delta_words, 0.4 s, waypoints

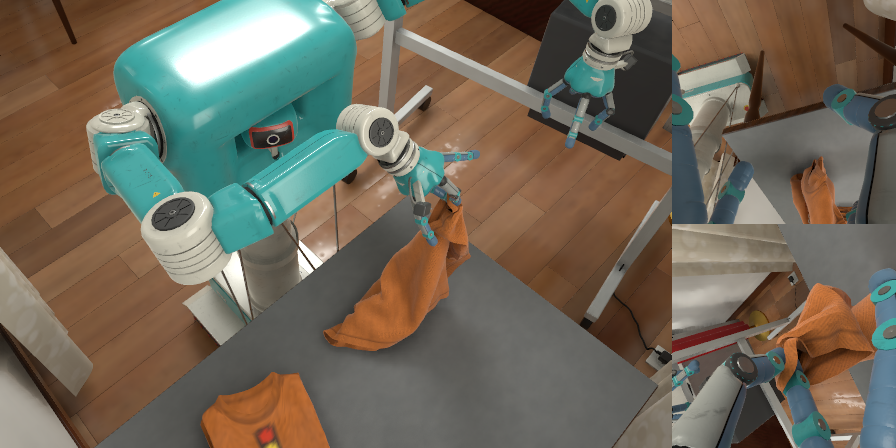R 188 754 595, 68 73 -2, -56 54 63, 0, tips 0 -3 123, 75 0 122, 0 4 127, -84 0 118. L 446 797 824, -10 99 -11, 95 6 -32, 73, tips 0 43 123, 90 0 114, 0 -43 123, -90 0 114. Base. Camera 1841, 0 81 59, 100 0 0

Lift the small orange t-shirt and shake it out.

R left 29 up 57 near 17 tipnear 4 ccw 6 tipright 2t500531471i500500499m500449446r498500499 L right 0 close 1t500499500i504500496m500500500r496500496 B500500500
